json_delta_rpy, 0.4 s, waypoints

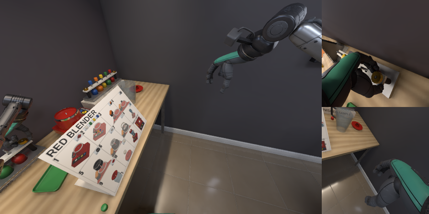R 497 -218 366, -1 1 -100, 97 26 -1, 63, tips 15 7 125, 24 85 125, 6 85 125, -10 40 66, -22 39 59. L 415 679 108, 1 0 -100, 66 -75 1, 37, tips 15 -21 125, 24 -73 125, 6 -72 125, -10 -40 66, -21 -39 60. Base. Head 0 36. Camera 112 0 567, 78 0 -63, 0 -100 0

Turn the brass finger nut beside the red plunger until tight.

{"right": {"position": {"x": -0.3, "y": 0.1, "z": 0.2}, "thumb": {"thumb_x": 0.1, "thumb_y": -0.3, "thumb_z": 0.0}, "index": {"index_x": 0.0, "index_y": -0.3, "index_z": 0.0}, "middle": {"middle_x": 0.0, "middle_y": 0.2, "middle_z": 0.0}, "ring": {"ring_x": -0.1, "ring_y": 0.0, "ring_z": 0.0}, "little": {"little_x": 0.3, "little_y": -0.1, "little_z": 0.0}}, "left": {"position": {"x": -2.9, "y": 0.0, "z": -1.3}, "rotation": {"roll": 0.0, "pitch": -0.2, "yaw": -0.2}, "grip": 0.35, "thumb": {"thumb_x": 0.0, "thumb_y": -3.0, "thumb_z": 0.0}, "index": {"index_x": 0.0, "index_y": 2.0, "index_z": 0.0}, "middle": {"middle_x": 0.0, "middle_y": 1.7, "middle_z": -0.2}, "ring": {"ring_x": 0.0, "ring_y": 0.1, "ring_z": 0.0}, "little": {"little_x": 0.6, "little_y": 0.0, "little_z": -0.6}}, "base": {"forward": -0.4, "left": 0.2, "turn_left": 0.0}, "head": {"pan": -0.2, "tilt": -0.2}}
